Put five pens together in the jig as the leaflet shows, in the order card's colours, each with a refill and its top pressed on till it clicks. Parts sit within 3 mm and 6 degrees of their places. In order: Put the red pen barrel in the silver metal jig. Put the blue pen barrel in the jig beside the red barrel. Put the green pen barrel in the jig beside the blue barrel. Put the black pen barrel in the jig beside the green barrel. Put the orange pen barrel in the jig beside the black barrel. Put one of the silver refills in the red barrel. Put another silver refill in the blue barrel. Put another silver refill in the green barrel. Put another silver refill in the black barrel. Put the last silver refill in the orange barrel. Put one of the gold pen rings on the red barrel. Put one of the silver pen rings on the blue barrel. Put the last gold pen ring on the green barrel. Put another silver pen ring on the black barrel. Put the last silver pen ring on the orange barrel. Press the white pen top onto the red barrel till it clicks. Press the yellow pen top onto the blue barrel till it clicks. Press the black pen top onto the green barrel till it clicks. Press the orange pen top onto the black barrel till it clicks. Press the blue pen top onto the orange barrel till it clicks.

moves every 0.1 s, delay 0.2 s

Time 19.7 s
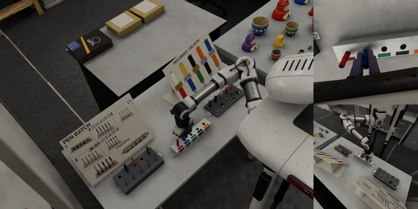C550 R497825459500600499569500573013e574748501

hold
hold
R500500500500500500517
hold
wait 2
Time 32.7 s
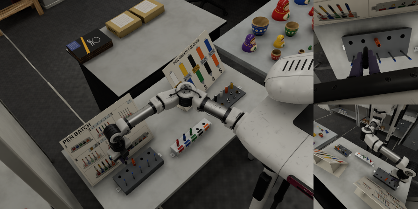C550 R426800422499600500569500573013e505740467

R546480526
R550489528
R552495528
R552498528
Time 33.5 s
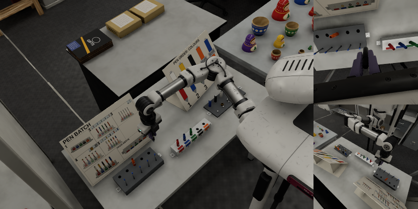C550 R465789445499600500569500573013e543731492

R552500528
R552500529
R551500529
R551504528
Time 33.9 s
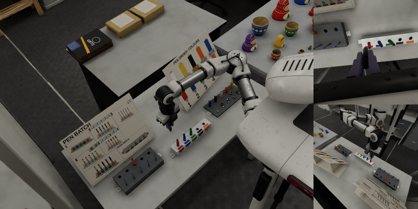C550 R486789458499600500569500573013e567732498

R550510527
R546520526
R540532523
R530539516
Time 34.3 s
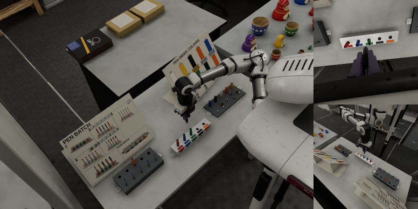C550 R506793469499600500569501573013e592737498

R518540509
R508533505
R502523502
R501513501
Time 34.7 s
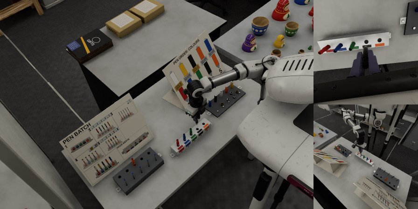C550 R515810474500600500569500573013e602746496

hold
R500501500
hold
hold
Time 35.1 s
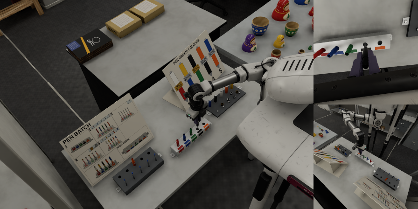C550 R515812474500600500569500573013e603747496

R500507500
R499514499
R499519499
R500521500
R500521500
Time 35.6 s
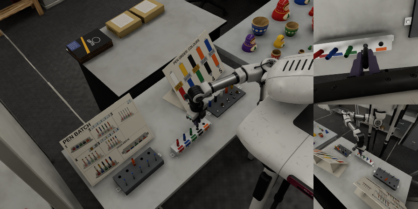C550 R515817474500600500569500573013e602750497

R500520500
R500516500
R500511500
R500506500
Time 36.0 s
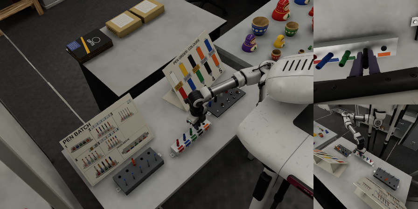C550 R515825474500600500569500573013e601754497

hold
hold
R500500500500500500517
hold
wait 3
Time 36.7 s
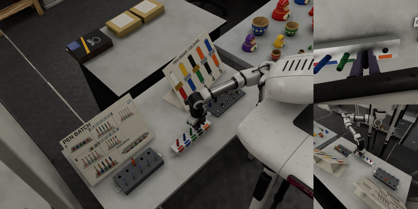C550 R515826474500600500569500573013e601754497

hold
R500498500
R500491500
R500480500
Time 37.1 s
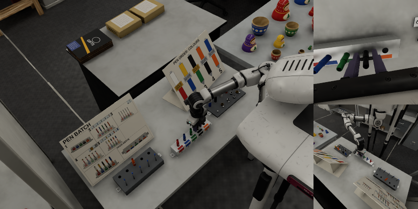C550 R515826474500600500569500573030e601754497

R499466500
R496456498
R488452493
R478454488
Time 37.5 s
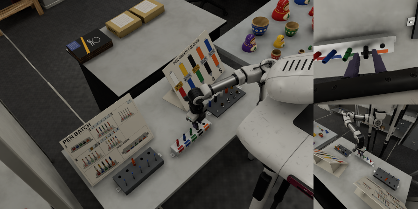C550 R514813474500600500569500573030e602747497

R467462483
R459471479
R453481476
R451488475
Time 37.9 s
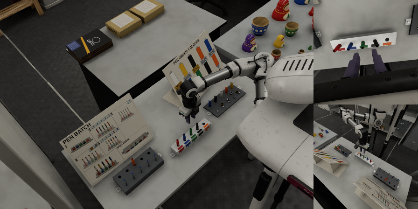C550 R500796466500600500569500573030e587738499

R450493474
R450495474
R450496474
R450496474
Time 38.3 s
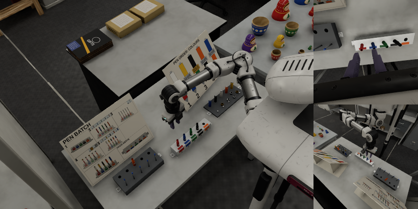C550 R482793456501600500569500573030e562735498

R451496474
R451496474
R450496474
R450498474
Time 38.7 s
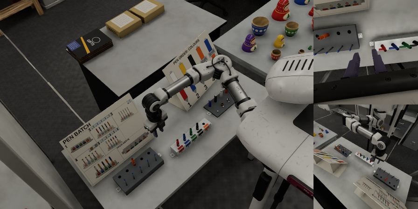C550 R461792445501600500569500573030e539734491

R451505475
R453513476
R458526479
R466537483
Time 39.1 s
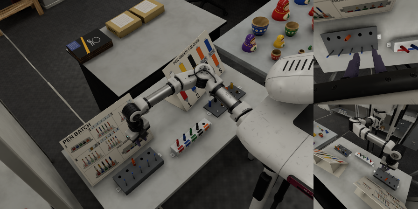C550 R441793434501600500569499573030e519735479

R477547489
R486552494
R494550498
R498544500
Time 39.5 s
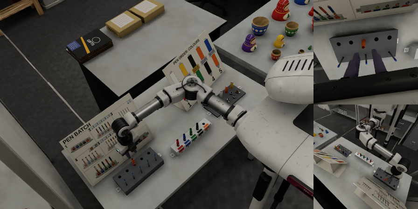C550 R431811428501600500569499573030e509745472

R500532501
R500522501
R500511500
hold
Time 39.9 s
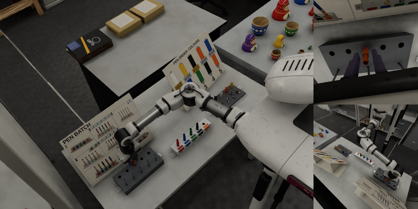C550 R430825428500600500569500573030e508752472

hold
hold
R500500501500500500470
hold
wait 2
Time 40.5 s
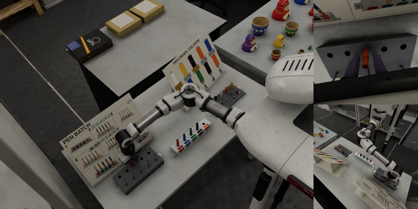C550 R430826428500600500569500573030e508753472

hold
hold
R500499500
R500491500
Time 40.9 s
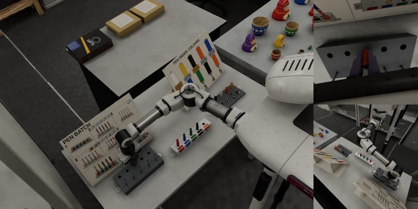C550 R430826428500600500569500573013e508753472

R500481500
R500469500
R502461500
R510460505
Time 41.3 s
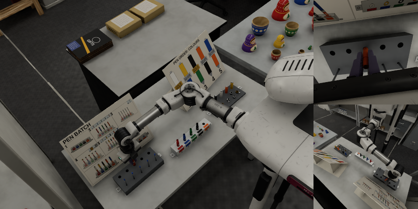C550 R430819428500600500569500573013e509749472

R520465511
R533474519
R542481523
R547488526
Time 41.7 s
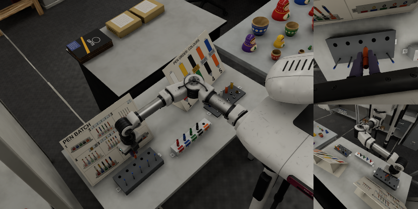C550 R438805432499600500569500573013e516741478

R548491527
R549494527
R549494527
R549495527
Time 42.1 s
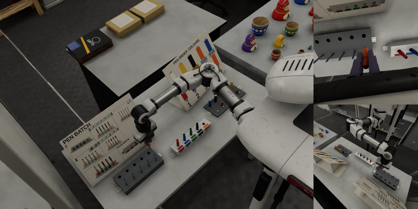C550 R460800445499600500569500573013e535737490

R549495527
R549495527
R549495527
R549495527
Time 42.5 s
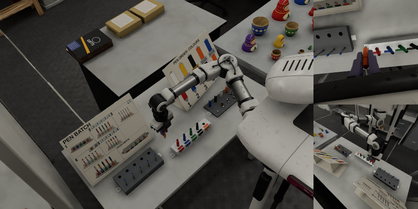C550 R480798457500600500569500573013e558736497

R549495527
R549495527
R549496527
R549497527
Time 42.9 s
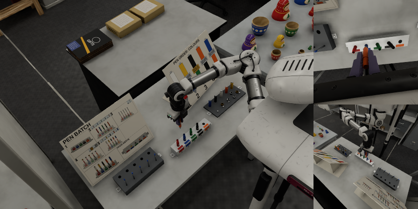C550 R497796467499600500569501573013e583736499

R548501526
R543512524
R536525520
R524533514
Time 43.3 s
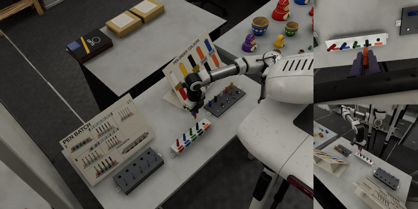C550 R517797478499600500569501573013e606739494

R513534507
R505526503
R502517501
R500508500
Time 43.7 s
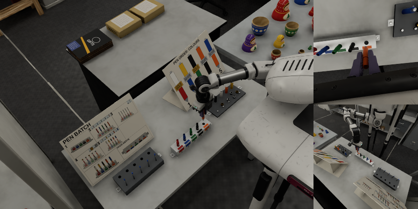C550 R523810482500600500569500573013e613746492

hold
R500500500
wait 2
R500507500
R500514501
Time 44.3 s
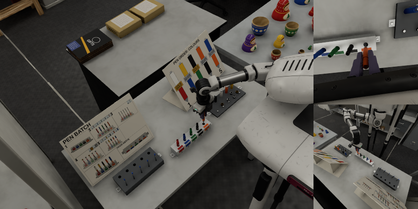C550 R524812482500600500569500573013e613747492

R500519501
R500520501
R500521500
R500520500
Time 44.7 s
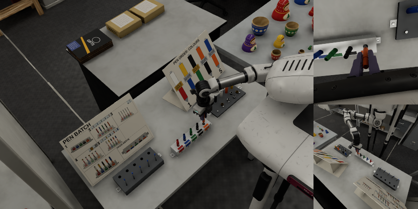C550 R524818482500600500569500573013e613750492

R500516500
R500511500
R500506500
hold
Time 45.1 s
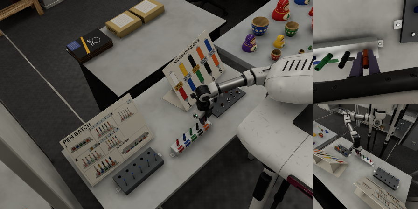C550 R524826482500600500569500573013e613753493

hold
hold
R500500500500500500517
hold
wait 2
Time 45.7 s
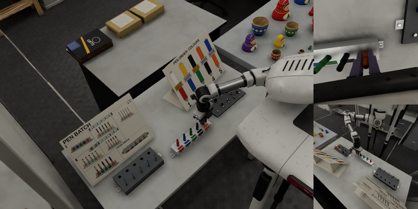C550 R524826482500600500569500573013e613754493

hold
hold
R500495500
R500485500
